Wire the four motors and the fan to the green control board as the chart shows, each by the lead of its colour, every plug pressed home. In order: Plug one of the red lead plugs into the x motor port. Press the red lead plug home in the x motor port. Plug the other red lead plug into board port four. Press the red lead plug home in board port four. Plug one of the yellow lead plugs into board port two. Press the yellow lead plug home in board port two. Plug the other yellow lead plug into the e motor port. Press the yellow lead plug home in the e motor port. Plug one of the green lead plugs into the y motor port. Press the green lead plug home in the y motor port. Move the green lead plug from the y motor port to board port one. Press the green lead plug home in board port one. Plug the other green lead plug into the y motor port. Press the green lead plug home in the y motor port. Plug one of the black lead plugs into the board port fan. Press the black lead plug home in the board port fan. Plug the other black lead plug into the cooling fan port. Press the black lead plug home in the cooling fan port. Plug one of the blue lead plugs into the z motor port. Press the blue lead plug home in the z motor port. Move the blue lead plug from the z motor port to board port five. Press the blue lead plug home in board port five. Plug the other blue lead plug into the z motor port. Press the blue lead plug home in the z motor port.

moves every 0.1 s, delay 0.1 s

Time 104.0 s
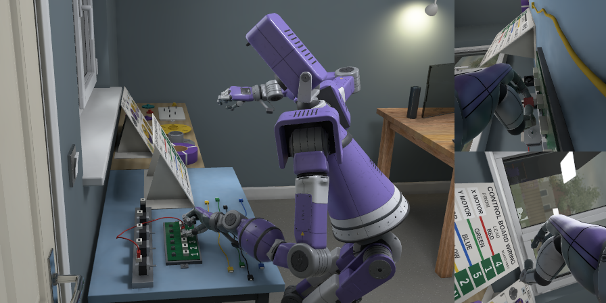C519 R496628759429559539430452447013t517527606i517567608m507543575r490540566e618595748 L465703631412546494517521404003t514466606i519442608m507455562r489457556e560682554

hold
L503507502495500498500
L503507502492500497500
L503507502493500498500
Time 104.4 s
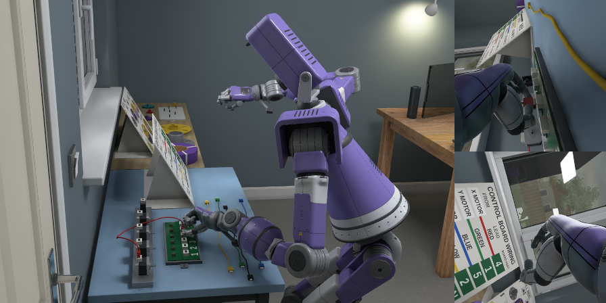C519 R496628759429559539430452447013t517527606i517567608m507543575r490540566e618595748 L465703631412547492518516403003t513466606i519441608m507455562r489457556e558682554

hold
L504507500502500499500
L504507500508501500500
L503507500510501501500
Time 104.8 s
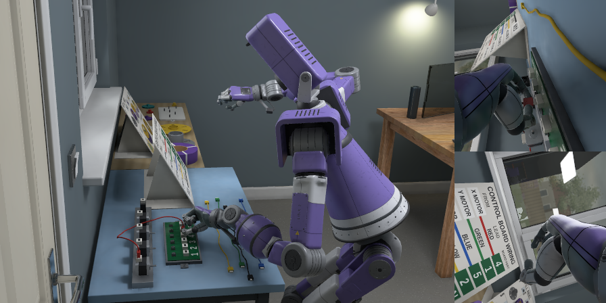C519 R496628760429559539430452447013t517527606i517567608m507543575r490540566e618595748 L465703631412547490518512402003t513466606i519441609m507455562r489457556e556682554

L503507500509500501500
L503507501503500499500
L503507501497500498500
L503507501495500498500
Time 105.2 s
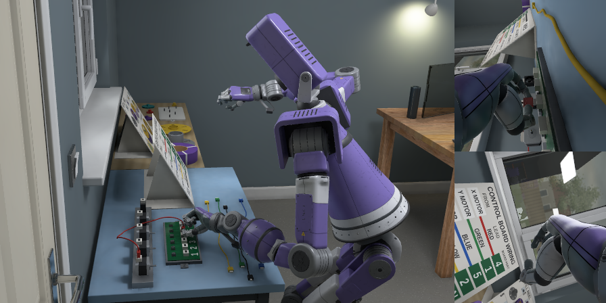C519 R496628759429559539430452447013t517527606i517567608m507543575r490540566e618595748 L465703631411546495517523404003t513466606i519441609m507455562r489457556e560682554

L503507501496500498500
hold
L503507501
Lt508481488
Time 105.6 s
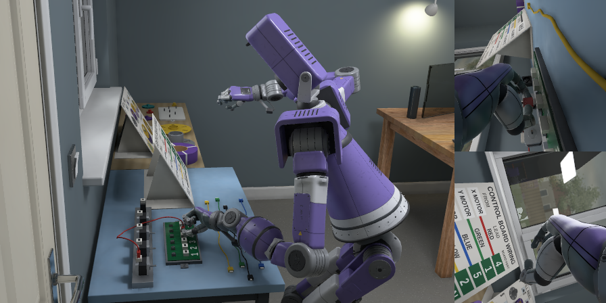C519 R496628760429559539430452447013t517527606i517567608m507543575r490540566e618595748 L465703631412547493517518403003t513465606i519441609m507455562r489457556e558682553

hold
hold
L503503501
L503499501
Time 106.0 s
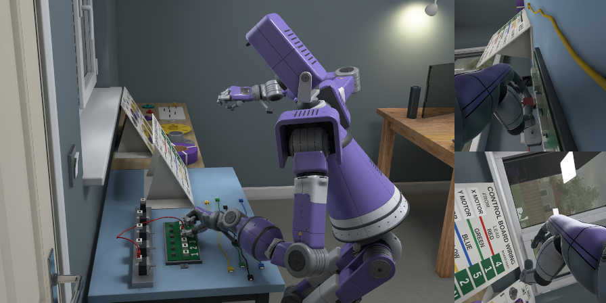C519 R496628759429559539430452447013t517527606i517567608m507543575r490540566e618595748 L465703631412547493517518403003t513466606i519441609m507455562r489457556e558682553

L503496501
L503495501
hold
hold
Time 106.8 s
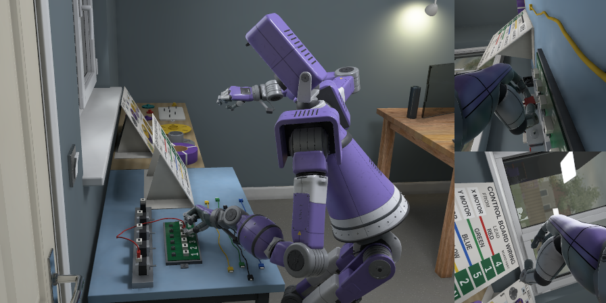C519 R496628760429559539430452447013t517527606i517567608m507543575r490540566e618595748 L466701631412547493517517403003t518466606i519442608m507455562r489457556e558681552

L495499500497505497500
L492499499496507497500
L493500499496507497500t502482489i504519487
L496500499497504498500
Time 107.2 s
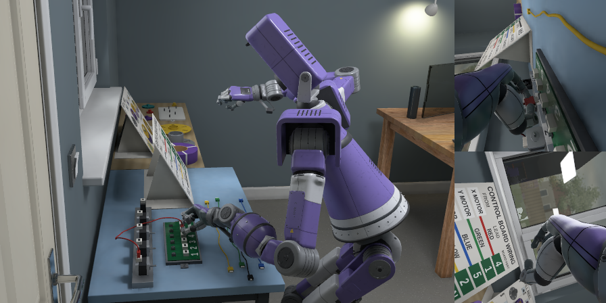C519 R496628760429559539430452447013t517527606i517567608m507543575r490540566e618595748 L464701631413550497510513401003t518466606i518442608m507455562r489457556e550679548

hold
L500500500500500499500
L500500500
hold
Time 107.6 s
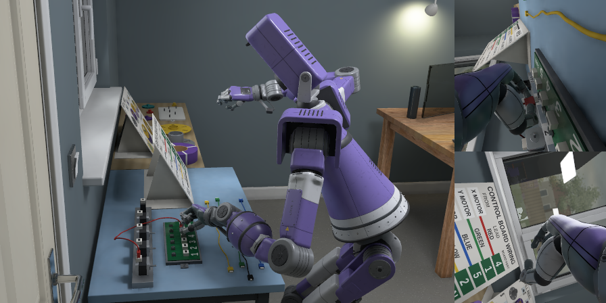C519 R496628760429559539430452447013t517527606i517567608m507543575r490540566e618595748 L463701631414551498509511401003t518466606i519442608m507455562r489457556e546676546

hold
L502500500501498501500
L503500499502495501500
L502500499502496501500
Lt501482490
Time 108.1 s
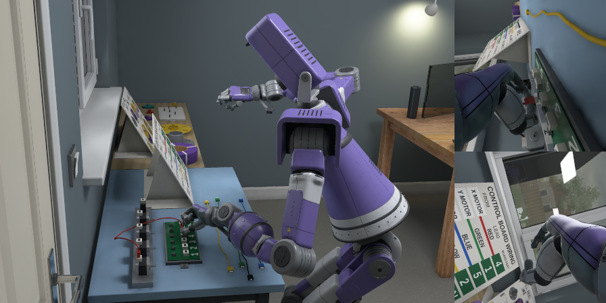C519 R496628760429559539430452447013t517527606i517567608m507543575r490540566e618595748 L464701631414551496512512401003t518466606i519442608m507455562r489457556e549678547

L500501500
hold
hold
hold
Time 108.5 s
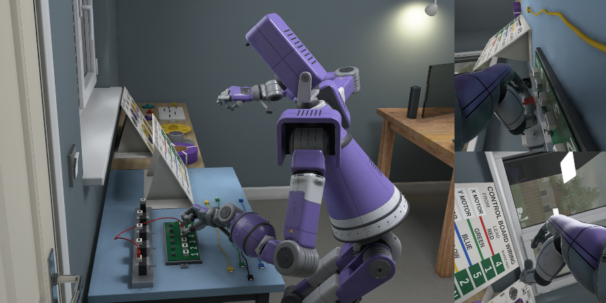C519 R496628760429559539430452447013t517527606i517567608m507543575r490540566e618595748 L464701631414550495513513402003t516466606i519442608m507455562r489457556e550678548

L500500500499498500500
L500501500498497501500
L500502501
L500503501499499500500
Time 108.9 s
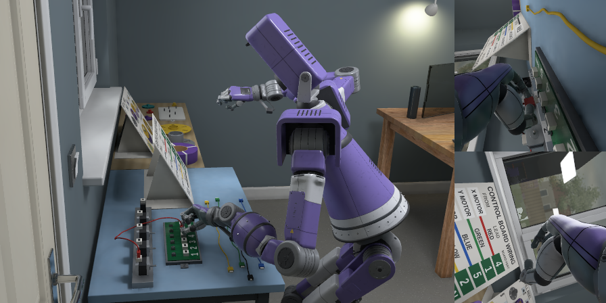C519 R496628760429559539430452447013t517527606i517567608m507543575r490540566e618595748 L464701631414550493515512402003t516466606i519442608m507455562r489457556e551679550

L500503500
L500503500
hold
L500502500
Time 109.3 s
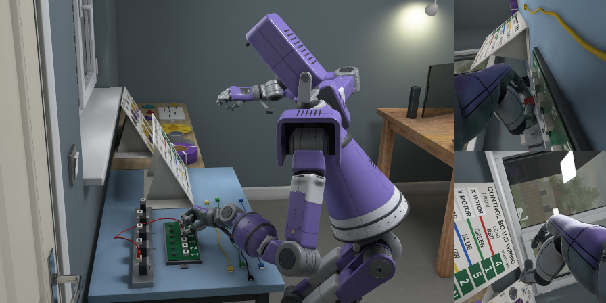C519 R496628760429559539430452447013t517527606i517567608m507543575r490540566e618595748 L464702631414550492516511402003t516466606i519442608m507455562r489457556e552680551

hold
hold
hold
hold
L501502500
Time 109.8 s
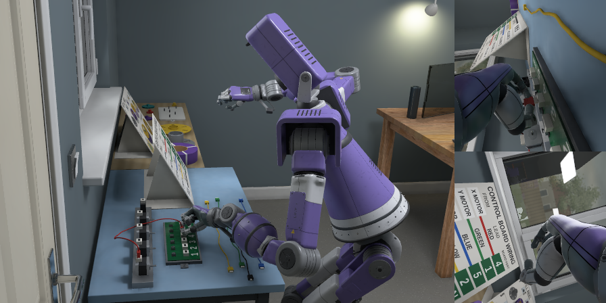C519 R496628760429559539430452447013t517527606i517567608m507543575r490540566e618595748 L464703631414550492516511402003t515466606i519442608m507455562r489457556e552680551

hold
hold
L501501500
hold
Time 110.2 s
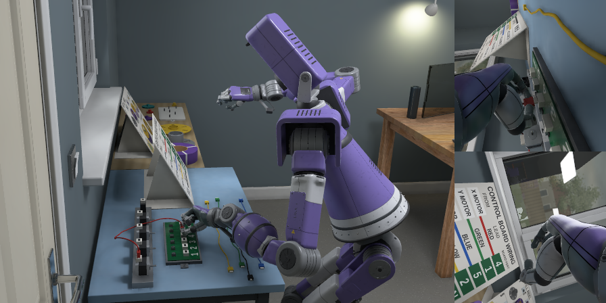C519 R496628760429559539430452447013t517527606i517567608m507543575r490540566e618595748 L464703631414550492516511402003t515466606i519442608m507455562r489457556e552680551

hold
L501500500
L501499500
L501499499
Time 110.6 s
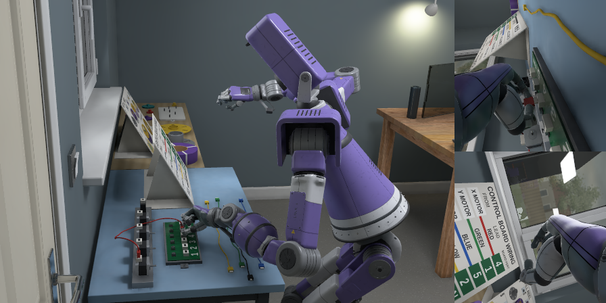C519 R496628760429559539430452447013t517527606i517567608m507543575r490540566e618595748 L464703631414550492516511402003t515466606i519442608m507455562r489457556e552680551

hold
L501501499
L501503500
hold
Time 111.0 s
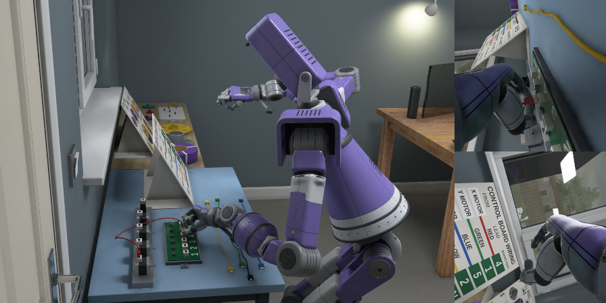C519 R496628760429559539430452447013t517527606i517567608m507543575r490540566e618595748 L464702631414550492516511402003t515466606i519442608m507455562r489457556e552680550

hold
hold
L502503500500498500500
L503504500500496500500
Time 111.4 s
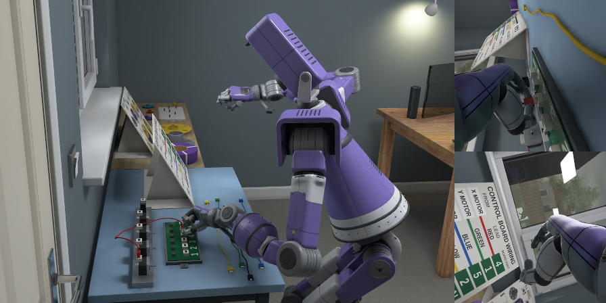C519 R496628760430559539430452447013t517527606i517567608m507543575r490540566e618595748 L464703631414550492516511402003t515466606i519442608m507455562r489457556e552680550

L503505500
L503506500
L503507501
L503508501
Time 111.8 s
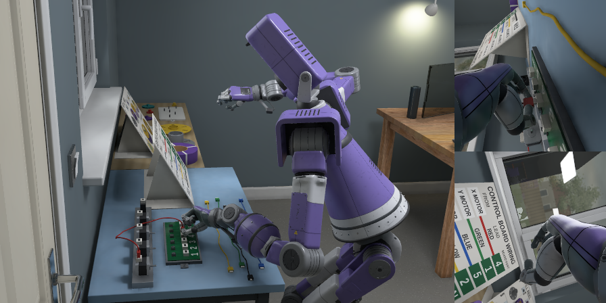C519 R496628760429559539430452447013t517527606i517567608m507543575r490540566e618595748 L465703631414549489519512403003t513466606i519442608m507455562r489457556e555681553

L503508500
hold
hold
L503507501496500498500t507482490i504521485
L503507502492500498500
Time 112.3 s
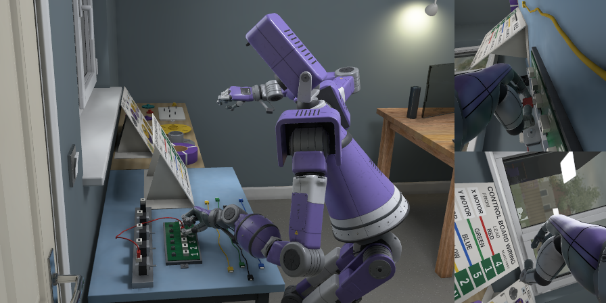C519 R496628760429559539430452447013t517527606i517567608m507543575r490540566e618595748 L465703631413549489519512403003t512465606i518441608m507455562r489457556e555682553

L503507501493500498500
hold
L504507500502500499500
L504508500507500500500
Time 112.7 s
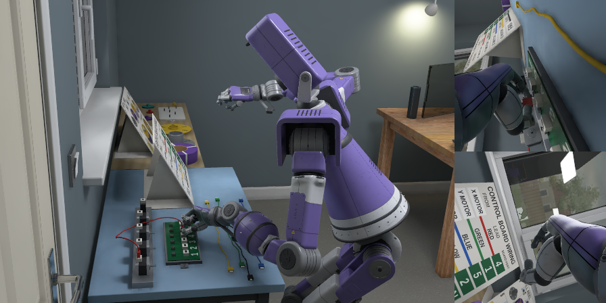C519 R496628760429559539430452447013t517527606i517567608m507543575r490540566e618595748 L465703631414549485519504402003t512466606i519442608m507455562r489457556e553682554

L504508500510500501500
L504508500509500501500t508481488i504520486
L503508500503500499500
L503508501497500498500
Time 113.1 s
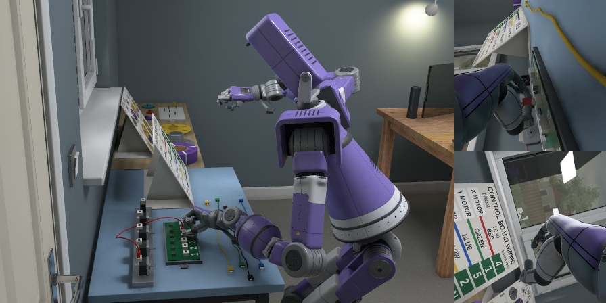C519 R496628759429559539430452447013t517527606i517567608m507543575r490540566e618595748 L465704631413548491519516403003t511465606i519442608m507455562r489457556e557682554

L503507501495500498500
hold
L503507501498500499500
hold
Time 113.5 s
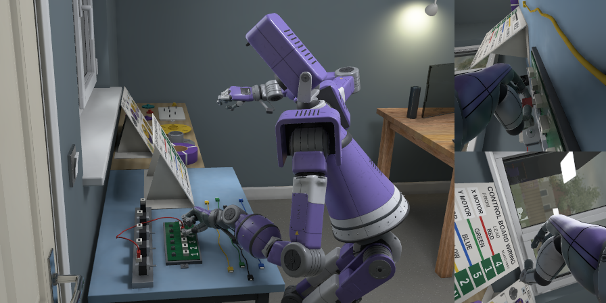C519 R496628759429559539430452447013t517527606i517567608m507543575r490540566e618595748 L465704631414549489520513403003t512465606i518442608m507455562r489457556e556682554

hold
L503507501496498498500
L503507502493496497500
L503507502493497498500
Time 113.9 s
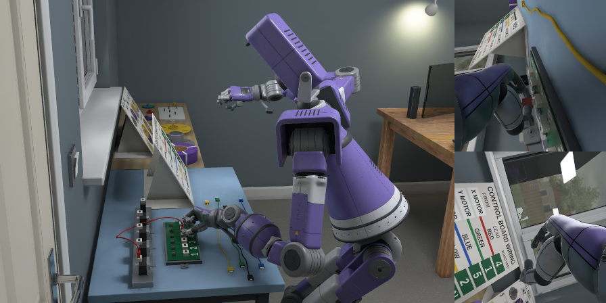C519 R496628759429559539430452447013t517527606i517567608m507543575r490540566e618595748 L465704631414549487521510403003t512465606i518441608m507455562r489457556e555682554

hold
L503507501502500499500
L503507500508500500500
L503508500510500501500
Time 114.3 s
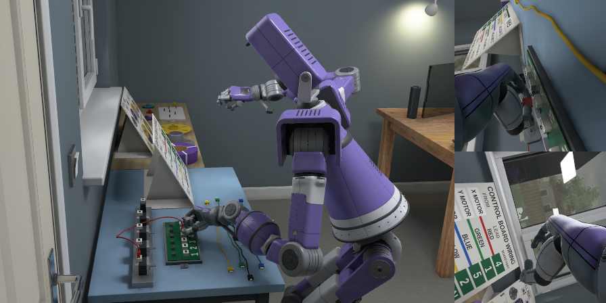C519 R496628759429559539430452447013t517527606i517567608m507543575r490540566e618595748 L465704631415549482524505403003t512465606i518442608m507455562r489457556e555683556

L503508501509500501500
L503508501503500500500
L502508501497500498500
L502508501495500498500
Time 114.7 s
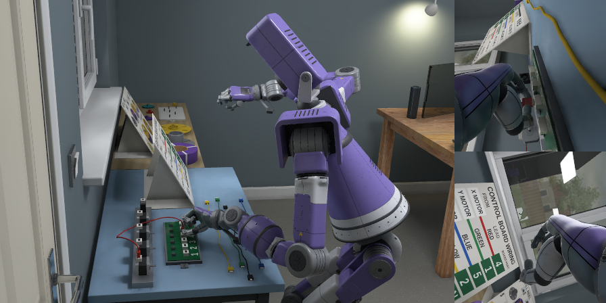C519 R496628759429559539430452447013t517527606i517567608m507543575r490540566e618595748 L465704631414549487523516404003t511465606i518441609m507455562r489457556e559683556

L502507501e496499499
hold
L502507501499500499500
hold
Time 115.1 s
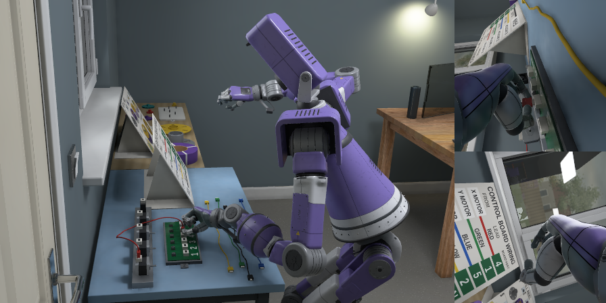C519 R496628759429559539430452447013t517527606i517567608m507543575r490540566e618595748 L465704631414549485524512404003t511465606i518441609m507455562r489457556e557683556

hold
L501504500t507485492i504517489
L501501500t502495498i501506497
Lt500501500i500500501
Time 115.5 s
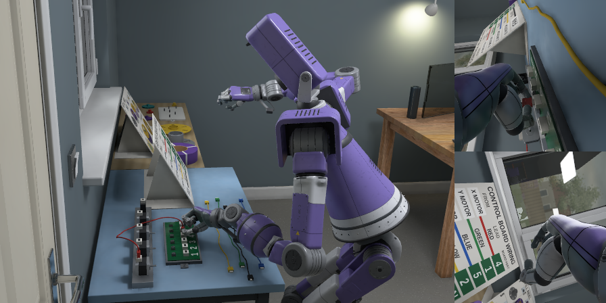C519 R496628759429559539430452447013t517527606i517567608m507543575r490540566e618595748 L465704631414549484524511404003t512465606i518441609m507455562r489457556e556683556

L500501500i500499500
Lt500502500i500499499
Lt500503501i500498499
Lt501506501i500495499m500501502r500501502
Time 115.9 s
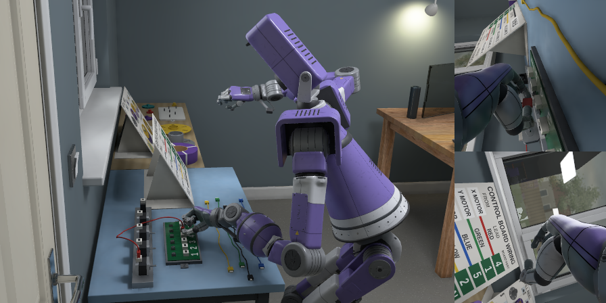C519 R496628760429559539430452447013t517527606i517567608m507543575r490540566e618595748 L465704631415550485524511404005t511467606i518439609m507455562r489457556e556683556

L500499500t504506501i500495499m500501506r500501505
L500494499501500500500t505502500i500497499r501503506
L500488499502500500500m500500506r501502506
L500485499503500500500t503498500i500501500m500500506r500501505
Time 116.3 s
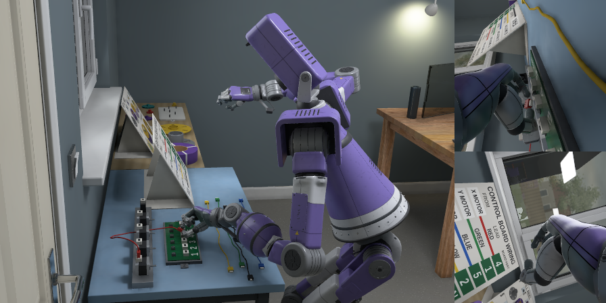C519 R496628760429559539430452447013t517527606i517567608m507543575r490540566e618595748 L465703631414550485524511404013t514473607i518434608m507456567r490459560e556683555

L500486499t502499500r500500504
L500491499501500501500m500500503
hold
hold
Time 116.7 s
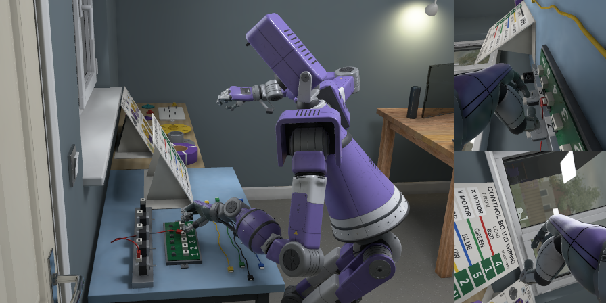C519 R496628760429559539430452447013t517527606i517567608m507543575r490540566e618595748 L465698630414550486524514404011t517471607i518435608m507456573r490460565e555682554

L493496506504506500500t500502500i500498500
L485493510508512501500
L481492511511515500500
L482493511512516499500
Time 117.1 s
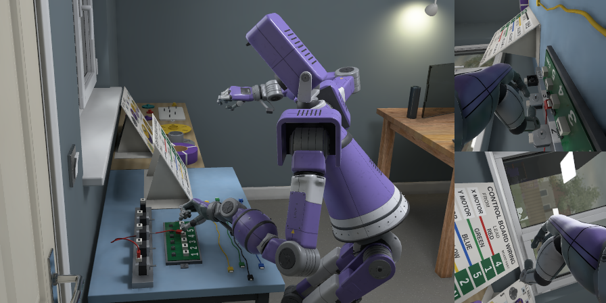C519 R496628760429559539430452447013t517527606i517567608m507543575r490540566e618595748 L463696633413549495516519403013t517472607i518434608m507456574r490460566e550680551

L483494510513515497500
L484495509513514495500
L486496508514512492500
L487497506514511491500
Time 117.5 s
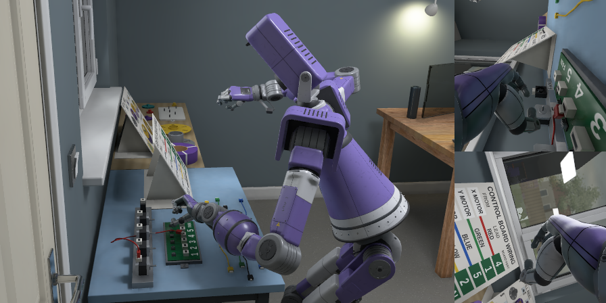C519 R496628760429559539430452447013t517527606i517567608m507543575r490540566e618595748 L456694639417551522497536407014t517473607i518433608m507456574r490460566e536672544

L489498505514511490500
L490497503513510489500
L492497502512509488500
L493498501512509487500
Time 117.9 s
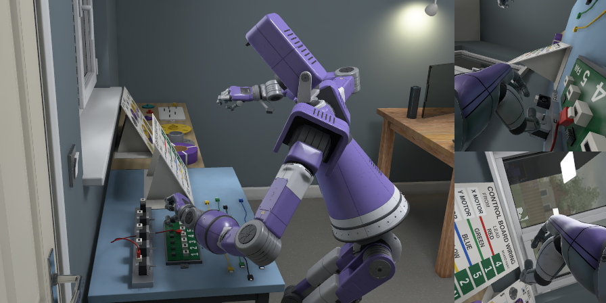C519 R496628760430559539430452447013t517527606i517567608m507543575r490540566e618595748 L452693642430556544491554416014t517473607i518433608m507456574r490460566e522661540

L495499501511509486500
L495498499510509486500
L496498499508510485500
L498499498506510484500
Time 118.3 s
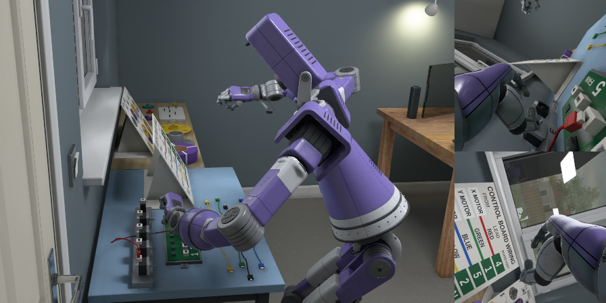C519 R496628760430559539430452447013t517527606i517567608m507543575r490540566e618595748 L450692643448560561493568427014t517473607i518433608m507456574r490460566e511651540

L499499497504510484500
L500500496502511483500
L500500496500511483500
L500500496498511483500
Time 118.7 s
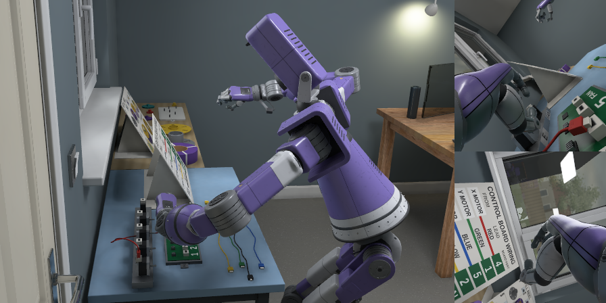C519 R496628760430559539430452447013t517527606i517567608m507543575r490540566e618595748 L450692642469564570498573432014t517473607i518433608m507456574r490460566e503643543

L501501496496510484500
L501502496494510485500
L502502495492510484500
L502502496491509485500
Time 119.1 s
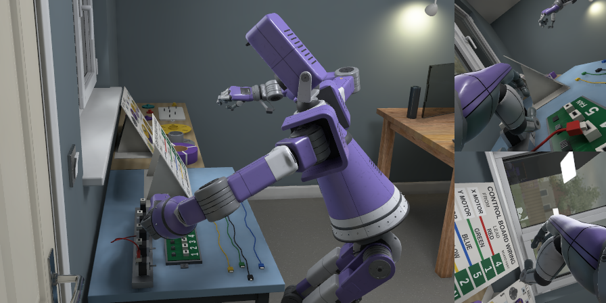C519 R496628760430559539430452447013t517527606i517567608m507543575r490540566e618595748 L452693640498572569505569428014t517473607i518433608m507456574r490460566e496635548

L502503495489508485500
L503504495488508486500
L503504496487507487500
L503505496486507488500
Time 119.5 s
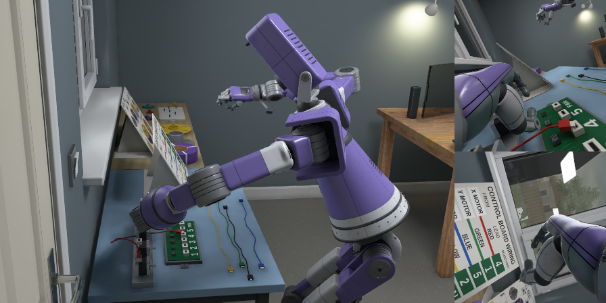C519 R496628760430559539430452447013t517527606i517567608m507543575r490540566e618595748 L453694637522580556509556417014t517473607i518433608m507456574r490460566e490629555

L503505496485507489500
L504506496484506490500
L505507497483505490500
L505508497483505491500e494495518
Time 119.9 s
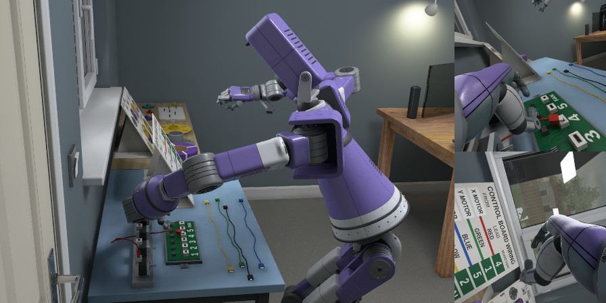C519 R496628760430559539430452447013t517527606i517567608m507543575r490540566e618595748 L455696635538584538508538408014t517473607i518433608m507456574r490460566e486624563

L505507497484504492500e495500515
L504506497485503494500e496501512
L502504497486503495500e497499512
L501503497488503496500
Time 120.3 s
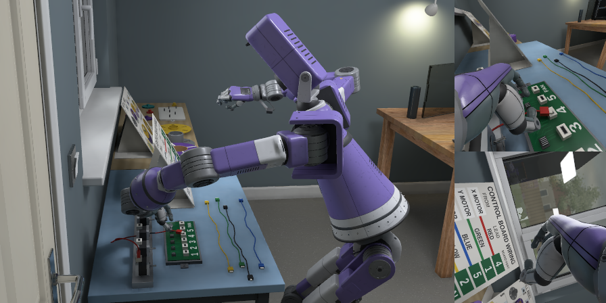C519 R496628760430559539430452447013t517527606i517567608m507543575r490540566e618595748 L458699633550586513505512401014t517473607i518433608m507456574r490460566e484623570

L500502498492501498500
L500500499
hold
hold
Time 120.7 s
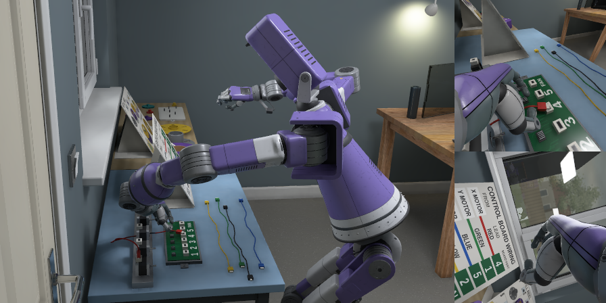C519 R496628760429559539430452447013t517527606i517567608m507543575r490540566e618595748 L458700631553585502503500400014t517473607i518433608m507456574r490460566e483622573

L510504500501501500500
L519508501500502501500
L517512500500501501500
L508512500
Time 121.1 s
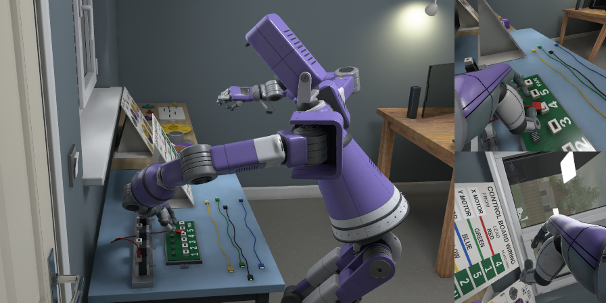C519 R496628760429559539430452447013t517527606i517567608m507543575r490540566e618595748 L461701631553585502502501400014t517473607i518433608m507456574r490460566e483622571

L503511500
L501507501
hold
L500501500
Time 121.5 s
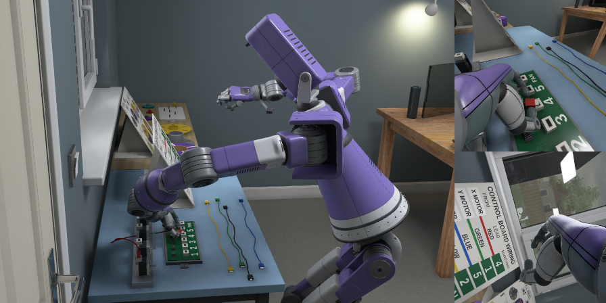C519 R496628760429559539430452447013t517527606i517567608m507543575r490540566e618595748 L464706631552585501502500400014t517473607i518433608m507456574r490460566e484624570

hold
hold
Lt500497500i500503500
Lt500495500i500505500
Li500505500
